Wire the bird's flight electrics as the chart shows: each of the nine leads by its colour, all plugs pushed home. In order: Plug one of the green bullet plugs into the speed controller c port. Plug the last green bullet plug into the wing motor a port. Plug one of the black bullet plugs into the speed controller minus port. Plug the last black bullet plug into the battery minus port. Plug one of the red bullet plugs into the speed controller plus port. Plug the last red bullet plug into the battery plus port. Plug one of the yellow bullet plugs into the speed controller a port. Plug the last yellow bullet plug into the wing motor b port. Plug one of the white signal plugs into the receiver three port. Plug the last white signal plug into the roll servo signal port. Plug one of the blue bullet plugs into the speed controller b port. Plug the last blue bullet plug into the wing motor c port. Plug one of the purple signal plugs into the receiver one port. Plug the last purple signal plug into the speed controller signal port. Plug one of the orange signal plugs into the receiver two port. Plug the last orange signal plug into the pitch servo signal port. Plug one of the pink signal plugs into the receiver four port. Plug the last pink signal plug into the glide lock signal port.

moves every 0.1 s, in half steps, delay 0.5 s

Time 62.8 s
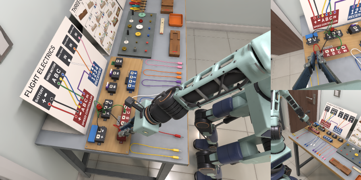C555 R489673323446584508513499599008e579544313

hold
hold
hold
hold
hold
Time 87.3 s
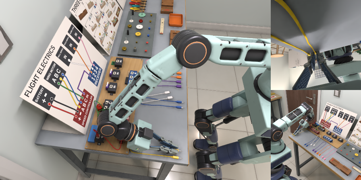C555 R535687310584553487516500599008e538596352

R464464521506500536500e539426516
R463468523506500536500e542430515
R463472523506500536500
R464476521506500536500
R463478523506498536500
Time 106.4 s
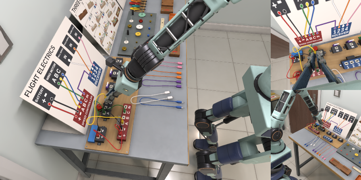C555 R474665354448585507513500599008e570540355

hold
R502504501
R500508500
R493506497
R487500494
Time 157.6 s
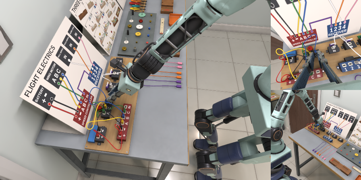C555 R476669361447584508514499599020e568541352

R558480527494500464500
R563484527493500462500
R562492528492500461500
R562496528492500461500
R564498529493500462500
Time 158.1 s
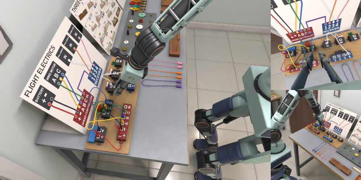C555 R484660364461592506514499599024e576539375

R564502529495500463500
R563508531496500461500
R562512528494500460500
R563512531494500460500e474540528
R563514531495500463500
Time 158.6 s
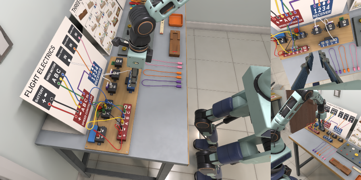C555 R500656372495600501514500599024e578541386

R562518528495500463500
R562522528496500461500
R559526529496500461500
R559530529495500463500
R558536527495500463500
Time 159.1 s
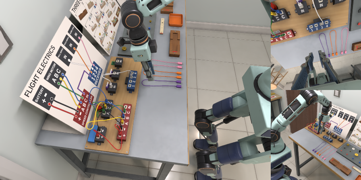C555 R517657380530595496513500599024e574549392

R558542527495500463500
R549548523497500463500
R544554520497500463500e464592516
R531556514496500472500
R519550511498500486500
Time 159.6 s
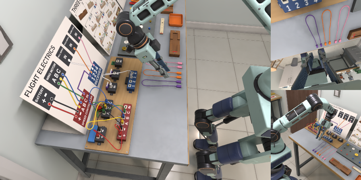C555 R534663388561579492514500599024e566561397

R509532504
R504516502
R500504500500500500500
hold
hold
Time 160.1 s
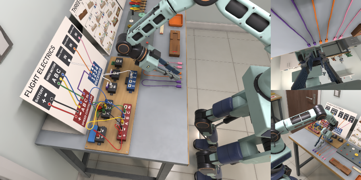C555 R547677394583554488514500599024e557583402

R504510500500500500493
R507520499
R506522501
R503518499
R501514498
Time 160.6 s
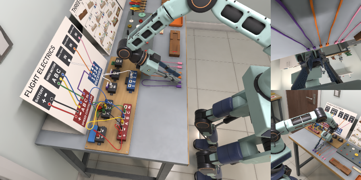C555 R548681395584553488514500599024e555587402

R500510500
R500506500
R500502500
hold
R500500500499500502483
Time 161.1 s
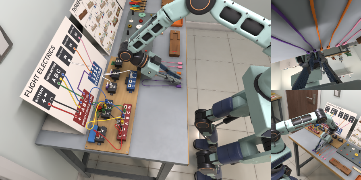C555 R549685395584552488514500599017e555590402

hold
hold
hold
hold
hold
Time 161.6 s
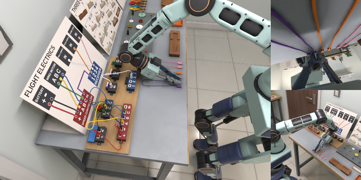C555 R549687394584553488514500599017e555591402

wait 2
R494476499502500510500
R486452498504500520500
R475446497504500528500
R468454498505500533500
R462458496504500535500e542424500
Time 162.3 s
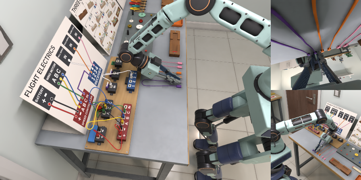C555 R549687394584553488514500599011e555590402

R460462495504500535500e543432498
R458466496506500536500e543436493
R458472496506500536500
R458476496504500535500
R456478495504500535500
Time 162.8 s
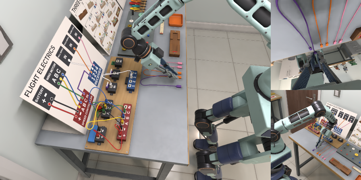C555 R543676394569571491514500599011e562572402

R454480494506500536500
R457482493506500536500
R457486493505500537500
R456488495505500537500
R457490493504500535500
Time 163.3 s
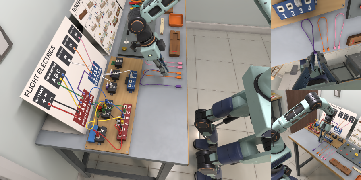C555 R531668392542591494513500599011e573555400

R457494493504500535500
R459498494505500537500
R457500493505500537500
R457502493506500536500
R456508491506500536500
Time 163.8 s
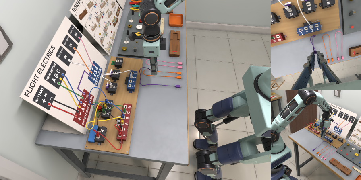C555 R519663391509600499513499599011e584544395

R459514490506500536500
R461520489506500536500
R470524488504500528500
R482522487502500521500
R487522490501500516500
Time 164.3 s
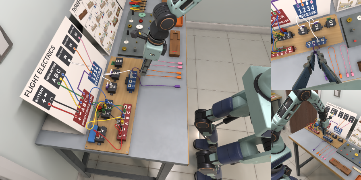C555 R508664389476597504514499599011e589537390

R485518493504500515500
R485522493
R490526493
R495520496
hold
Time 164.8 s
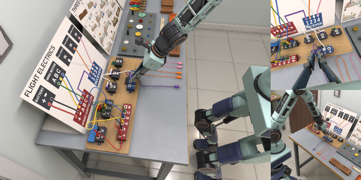C555 R500669386451587506514501599011e582535374

hold
hold
hold
hold
hold
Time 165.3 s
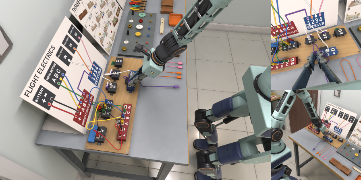C555 R497675384447584508514500599011e572539360

hold
hold
hold
hold
hold
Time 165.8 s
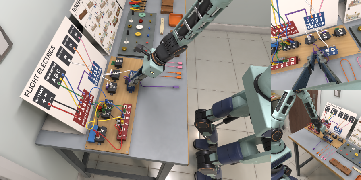C555 R497675384447584508514500599011e572539360

hold
hold
hold
hold
hold
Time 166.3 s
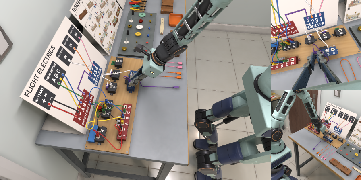C555 R497675384447584508514500599011e572539360

hold
hold
hold
hold
hold
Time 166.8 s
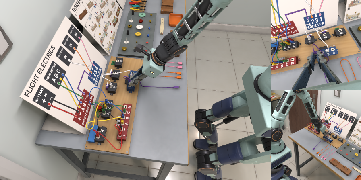C555 R497675384447584508514500599011e572539360

hold
hold
hold
hold
hold
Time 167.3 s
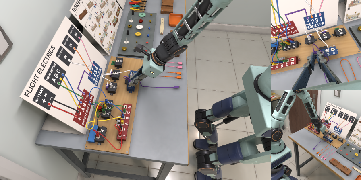C555 R497675384447584508514500599011e572539360

hold
hold
hold
hold
hold
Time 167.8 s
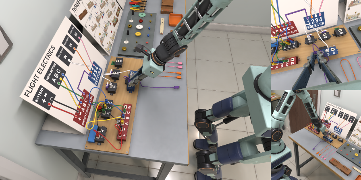C555 R497675384447584508514500599011e572539360

hold
hold
hold
hold
hold
